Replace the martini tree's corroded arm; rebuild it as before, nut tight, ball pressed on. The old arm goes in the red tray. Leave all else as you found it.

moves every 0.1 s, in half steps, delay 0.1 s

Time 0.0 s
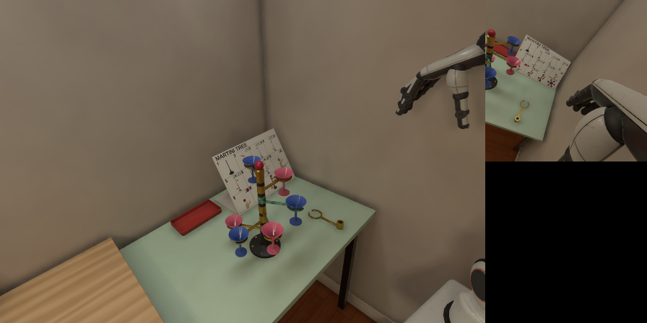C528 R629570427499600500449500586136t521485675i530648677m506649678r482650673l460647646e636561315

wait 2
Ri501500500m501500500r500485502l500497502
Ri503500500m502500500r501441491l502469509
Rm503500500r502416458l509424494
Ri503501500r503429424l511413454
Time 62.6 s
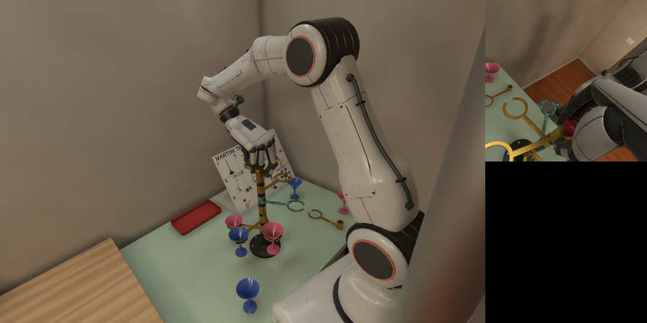C528 R504607433499600500582501443023t521544676i534588678m509589678r486557590l470556581e533514368

R503496496502418499500t501511497i499495498r500501496
R502496495502404499500t500514496i499494498m500494498r500501496l500501497
R503496496502400499500t500516495i499493497m500493497r500501496l500501497
R503496496502402499500t500517495i499492498r499501496l500501497
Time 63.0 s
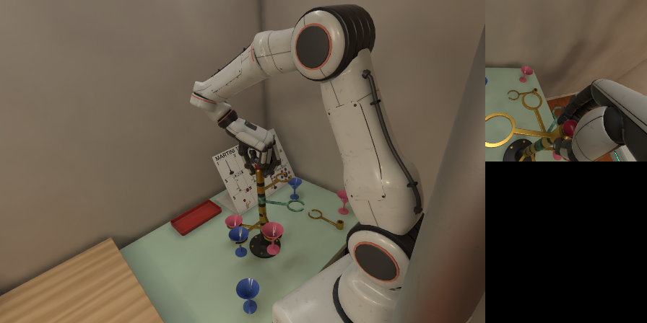C528 R504607432499600500600501492023t523544676i534589678m509588677r486558585l470557577e536509357

R503494496502400499500r499501497l500501497
R503494496503402501500t499516495r499501497
R503494496503400501500r500502498l500501498
R503496496503402501500
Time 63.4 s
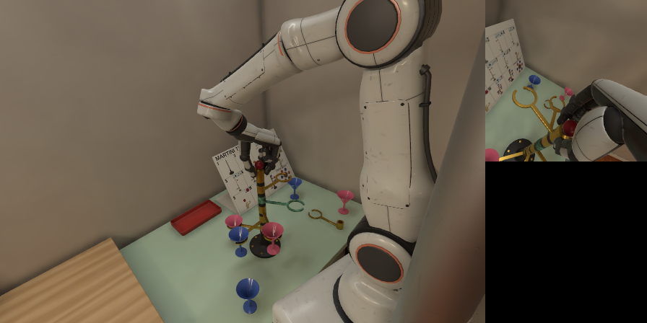C528 R504607432500600499578501562022t523545676i534589678m509588677r486558581l469559573e549503341

R503496496503406501500
R503494496502418504500r499502499
R503496496502432504500
R503496496502440504500
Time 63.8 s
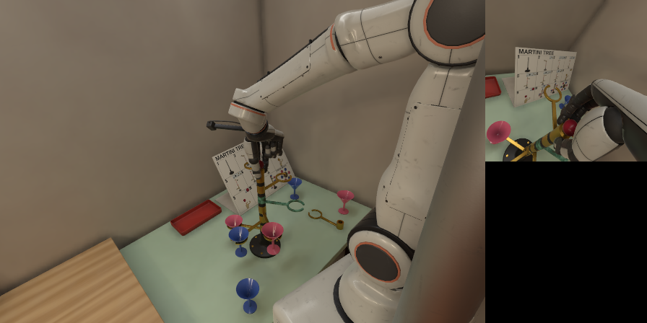C528 R504607432500600499521501598022t522546676i534589678m509589678r486560580l469559572e563502327

R503496496503450501500
R504496498503462501500
R504496498501468502500
R502496499499466503500
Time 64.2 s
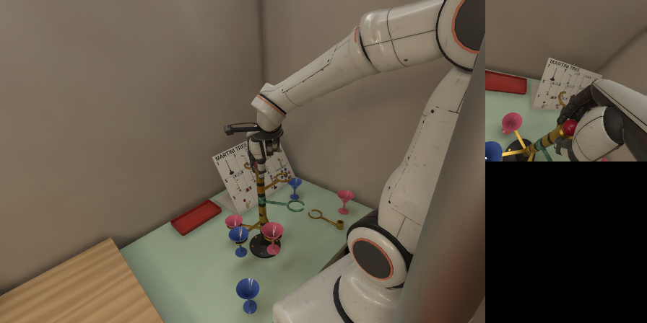C528 R505607432500600500483500598022t522546676i534589678m509590678r485561579l469560572e566503320

R504496498499466503500
R504496498501468502500
R504496498501468502500
R504496498498468501500
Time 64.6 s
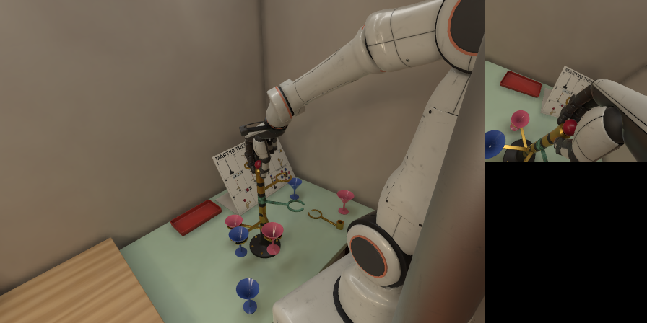C528 R505607432500600500458500591022t521546676i534589678m509590678r485561579l469560572e565503319

R502496499498468501500
R502496499501468502500t500514496i498490497m500491497
R504496498501466502500
R504496498498464501500
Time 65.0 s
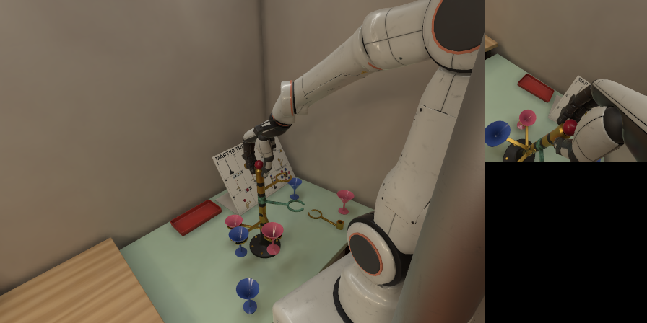C528 R504607432500600500437500577022t521546676i534589678m509590678r485561579l469560572e563503321

R502496499498458501500
R502496499499450503500
R502496499499448503500
R502496499498442501500
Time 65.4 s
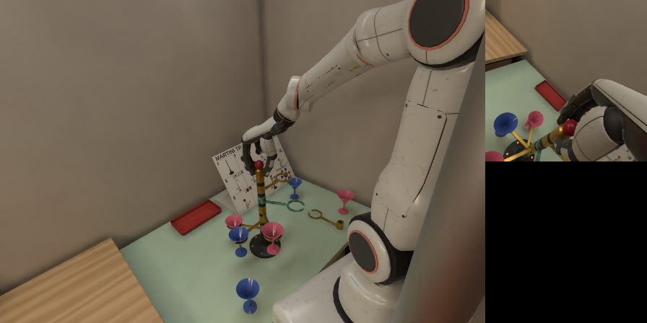C528 R504607432499600501415499553022t521546676i534589678m509590678r485561579l469560572e560502327

R502496499497430499500
R502496499497420499500
R502496499498410501500
R502496499498404501500
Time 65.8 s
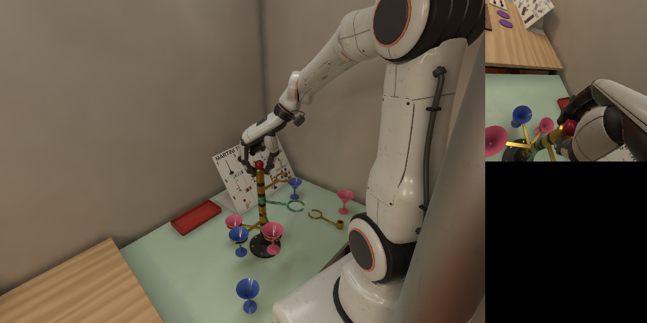C528 R504607432499600501400499504023t521545676i534589678m509589678r485561579l469560572e557502342

R502498499496402500500
R502496499495412498500
R502496499496448497500
R501498497496484497500
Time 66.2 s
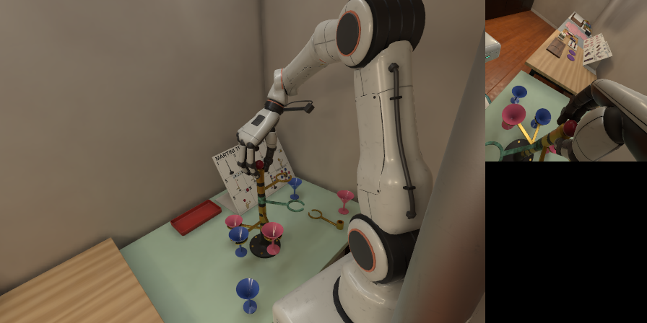C528 R504607433498600501422499438023t520545676i534588678m509589678r485561579l469560572e551508363

hold
hold
Rt501511497i499494498m500494497
R503496496t500503499i500498499m500498499
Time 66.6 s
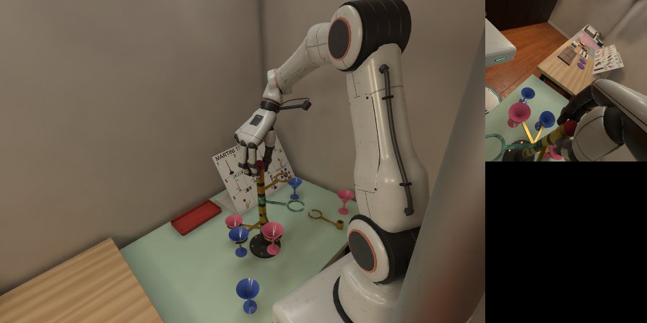C528 R504607433499600500426499432023t520545676i534588678m509589678r485561579l469560572e550509365

Rt500499500i500501500m500501500
Rt500499500i500502500m500501500
Rt500499500i500502500m500502500
Rt500498500i500503500m500502500
Rt501494500i500506500m500506500r500499502l500499502
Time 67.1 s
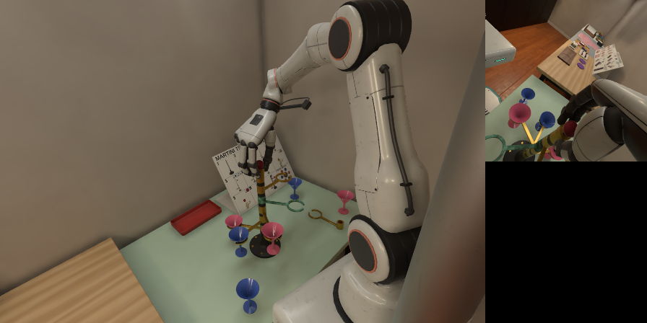C528 R505607433499600499426499433027t520542676i534590678m509592678r485561579l469560572e550509365

Rt501492500i500507500m500507500r500498506l501498505
Rt501494500r501495507l502496506
Rm500502500r500498508l501498507
R502498499500510500500
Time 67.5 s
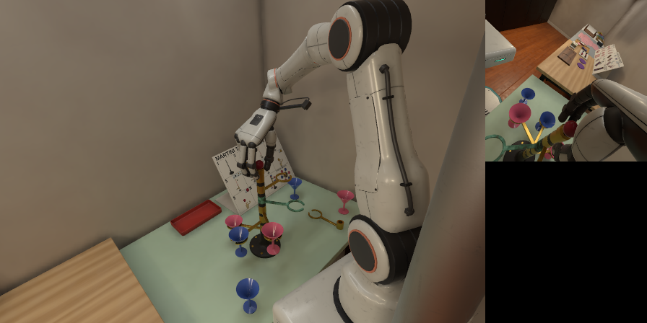C528 R505607433499600499426499433042t521535676i534597678m509598678r486557586l470556578e550509365

R501498497500546500500r500501505l500500504
R503498496500580500500r500500503
R504496496503596501500r500500503l500500503
R503496496503598501500r500500502l501500502
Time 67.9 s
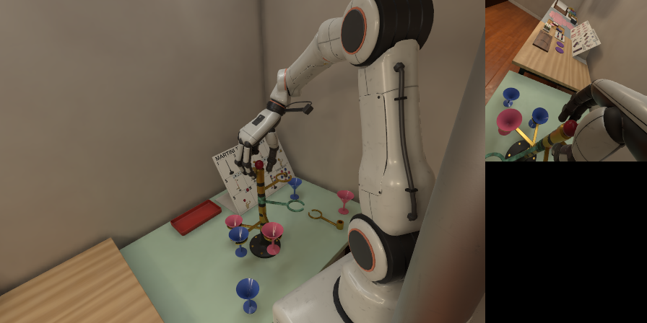C528 R505607433500600498405499467042t521535676i534598678m509598678r486558592l469556583e553506358

R502496495503594501500
R500498496504586503500
R501498497505574502500
R502496499504560500500r500499501
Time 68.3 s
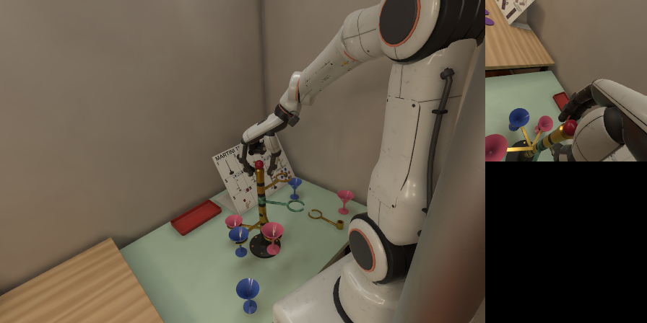C528 R504607432499600498406500533042t521535676i534598678m509598678r486558593l470556584e558502337

R501496497504554500500
R501498497504552498500
R501498497502544499500
R499498498502538499500
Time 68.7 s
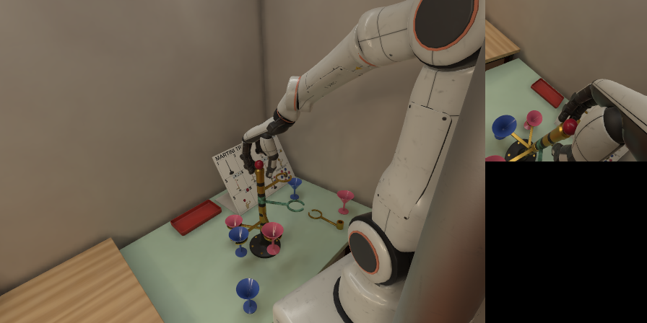C528 R505607432499600499427500568042t521535676i534598678m509598678r486557594l470556584e561502325

R500498500502534499500
R500498500502532499500
R499498498502532499500
R499498498502532499500
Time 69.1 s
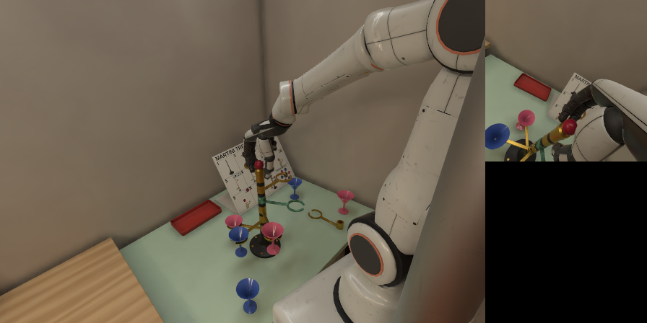C528 R505607432499600499447500585042t521535676i534598678m509598678r486557594l470556584e564503320

R499500498502532499500
R498500501502532499500
R500498500501532497500
R500498500499532498500
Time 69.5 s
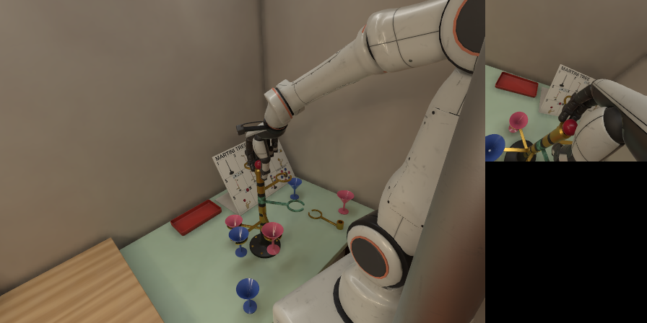C528 R505607432499600500470500595042t521535676i534598678m509598678r486557594l470556584e566503318

R500498500500532500500
R500500500499536498500
R500500500499548498500
R498500501499558498500
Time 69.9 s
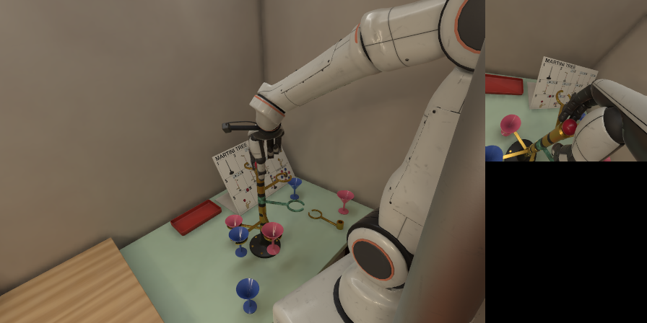C528 R505607432499600500497500600042t521535676i534598678m509598678r486557594l470556584e567503321

R500500500501566497500
R500500500499578498500
R499502503497590499500
R499502503496598497500
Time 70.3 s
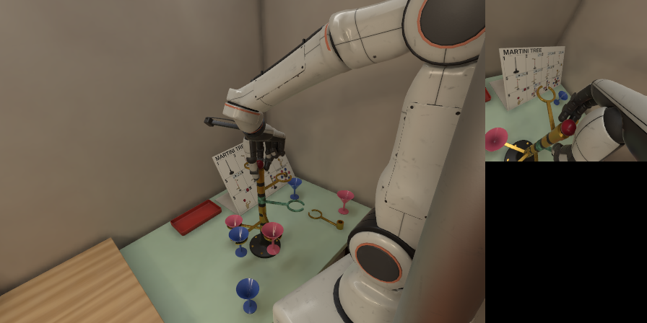C528 R505606432498600501550500587042t521535676i534598678m509598678r486557594l470556584e561502329

R498504501496598497500
R499504498496598497500
R502504499495600498500
R501502502496598500500
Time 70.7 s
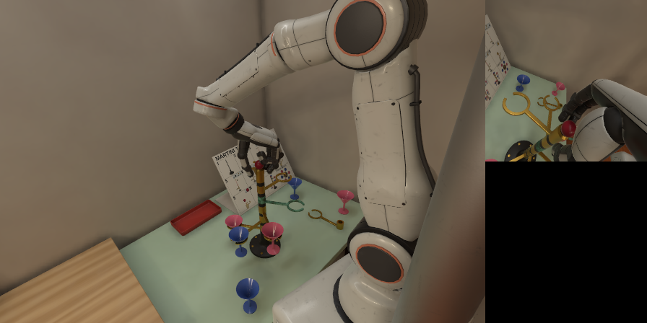C528 R504606432499600502595500530042t521535676i534598678m509598678r486557594l470556584e545504346

R500504500496598500500
R502504499496598500500
R502502499496592502500
R502502499496558502500
